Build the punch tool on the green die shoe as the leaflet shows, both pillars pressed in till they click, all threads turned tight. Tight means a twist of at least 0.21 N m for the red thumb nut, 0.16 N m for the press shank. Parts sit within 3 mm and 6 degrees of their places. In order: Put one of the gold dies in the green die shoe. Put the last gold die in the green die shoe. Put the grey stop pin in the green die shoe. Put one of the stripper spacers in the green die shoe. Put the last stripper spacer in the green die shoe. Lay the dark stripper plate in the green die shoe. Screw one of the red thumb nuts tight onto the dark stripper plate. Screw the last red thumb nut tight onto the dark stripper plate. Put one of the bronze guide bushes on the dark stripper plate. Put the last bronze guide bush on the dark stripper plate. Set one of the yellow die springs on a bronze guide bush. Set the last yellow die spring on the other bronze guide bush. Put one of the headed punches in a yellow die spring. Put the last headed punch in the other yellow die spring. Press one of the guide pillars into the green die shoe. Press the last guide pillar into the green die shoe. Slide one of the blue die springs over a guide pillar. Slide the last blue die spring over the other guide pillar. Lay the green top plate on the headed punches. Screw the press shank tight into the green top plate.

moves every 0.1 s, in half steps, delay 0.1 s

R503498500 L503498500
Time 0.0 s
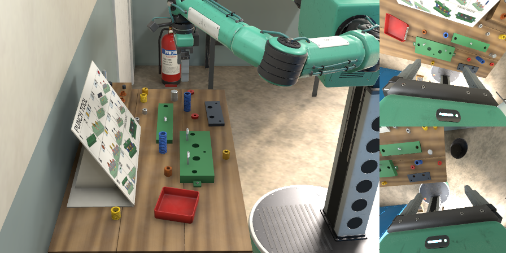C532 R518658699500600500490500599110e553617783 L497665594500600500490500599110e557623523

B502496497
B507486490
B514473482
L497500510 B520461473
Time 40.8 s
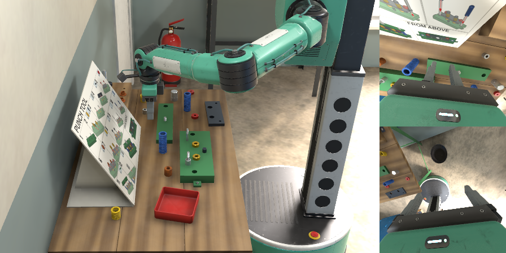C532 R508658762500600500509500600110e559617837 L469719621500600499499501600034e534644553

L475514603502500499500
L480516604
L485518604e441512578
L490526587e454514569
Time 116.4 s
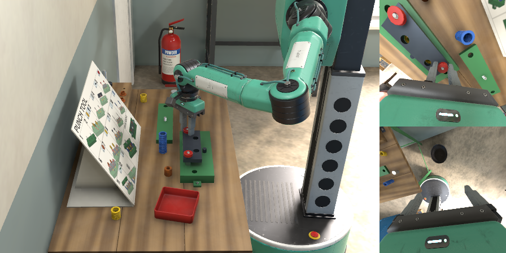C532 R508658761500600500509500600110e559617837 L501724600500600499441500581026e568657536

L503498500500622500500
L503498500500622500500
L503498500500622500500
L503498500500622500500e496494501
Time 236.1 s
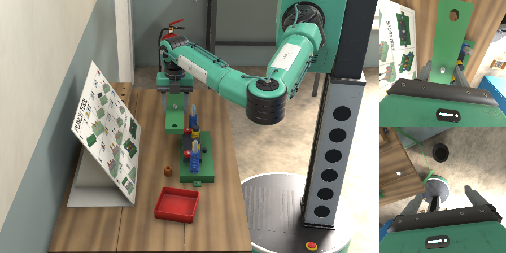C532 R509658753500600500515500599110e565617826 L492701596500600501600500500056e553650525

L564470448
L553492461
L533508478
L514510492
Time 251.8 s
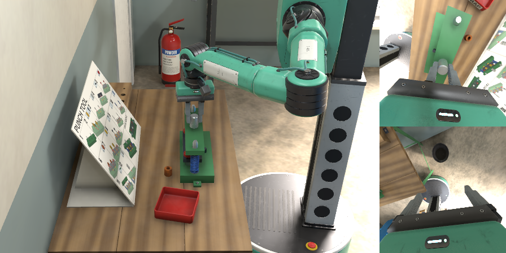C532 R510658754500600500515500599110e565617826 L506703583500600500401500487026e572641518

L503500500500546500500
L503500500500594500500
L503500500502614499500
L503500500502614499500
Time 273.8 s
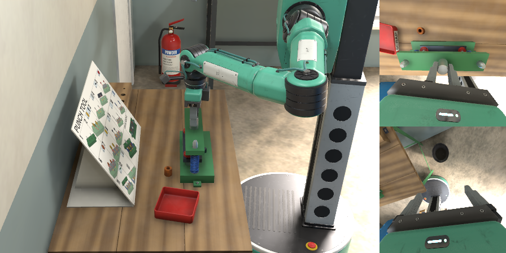C532 R510658754500600500515500599110e565617826 L506704583500600500515500599026e572641518

L503500500502622499500
L503500500502620499500
L503500500502620499500
L503500500502622499500
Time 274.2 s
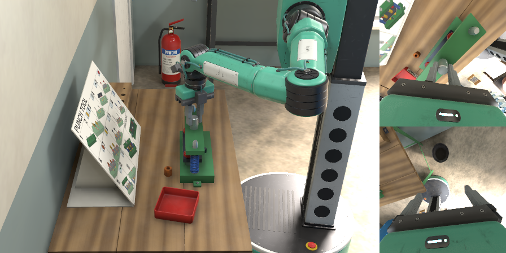C532 R510658754500600500515500599110e565617826 L506704583500600500592500540026e572641518

L503500500502624499500
L503500500502622499500
L503500500502620499500
L503500500502622499500
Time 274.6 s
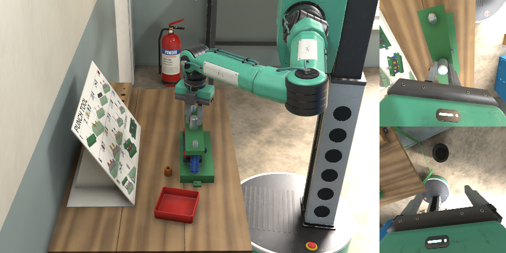C532 R510658754500600500515500599110e565617826 L506704583500600500588500453026e572640518

L503500500500620500500
L503500500500622500500
L503500500500622500500
L503500500500616500500
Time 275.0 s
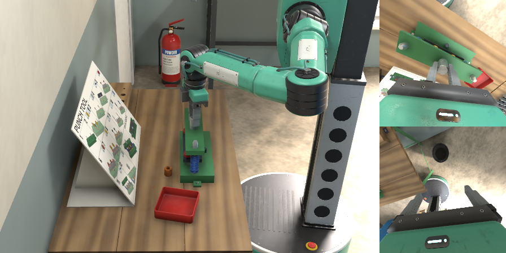C532 R510658754500600500515500599110e565617826 L506704583500600500521500402027e573640518

L503500500500578500500
hold
hold
L503498500500504500500
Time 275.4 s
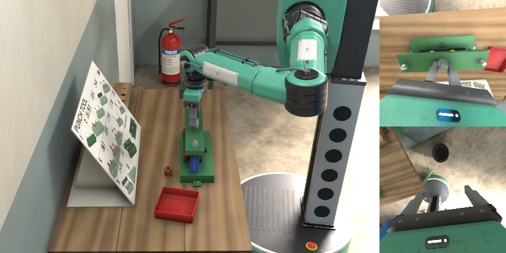C532 R510658754500600500515500599110e565617826 L506704583500600500478500403026e572641518

hold
L503498500500504500511
hold
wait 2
L501496502
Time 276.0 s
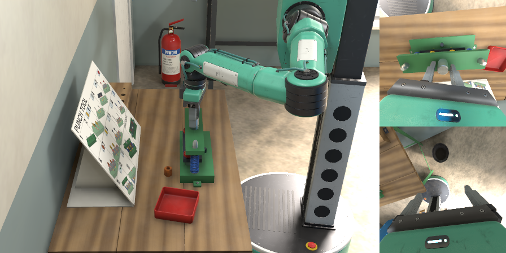C532 R510658754500600500515500599110e565617826 L506704583500600500476500403037e572641518

L501482502
L503462500
L510434500
L520414500
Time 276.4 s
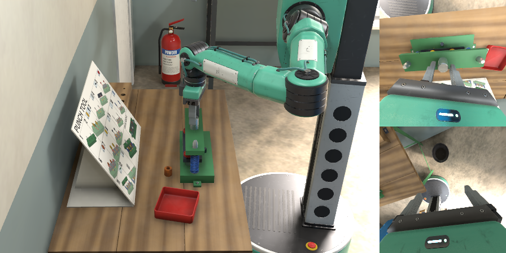C532 R509658754500600500515500599110e565617826 L506701583500600500476500403037e572640518

L530412500
L537424503e526458498
L531446502e520472500
L521466502e512488499
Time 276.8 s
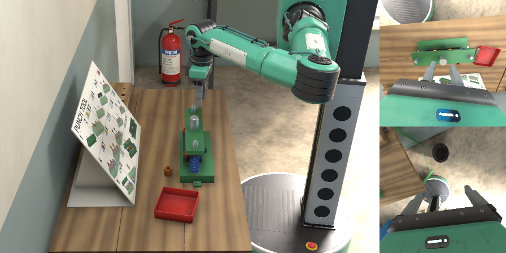C532 R510658754500600500515500599110e565617826 L511684583500600500476500403037e577631518

L510484500
L504496499
hold
hold
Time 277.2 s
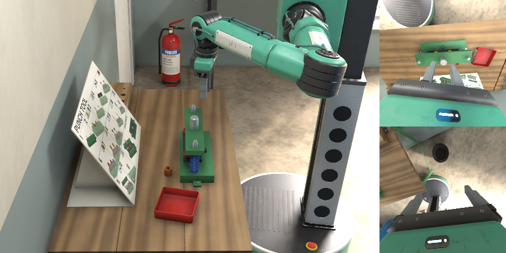C532 R509658754500600500515500599110e565617826 L513679583500600500476500403037e580628518

hold
hold
hold
hold
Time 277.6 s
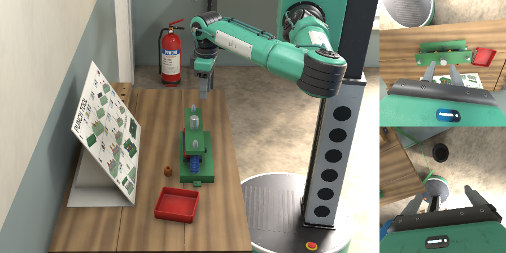C532 R510658754500600500515500599110e565617826 L513679583500600500476500403037e580628518

hold
hold
hold
hold
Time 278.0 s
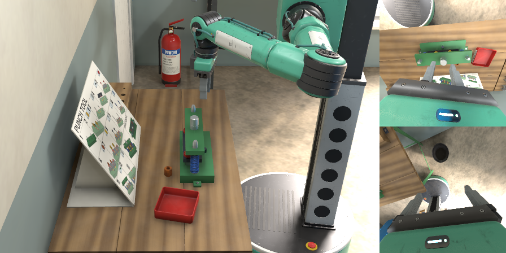C532 R510658754500600500515500599110e565617826 L513679583500600500476500403037e580628518

done
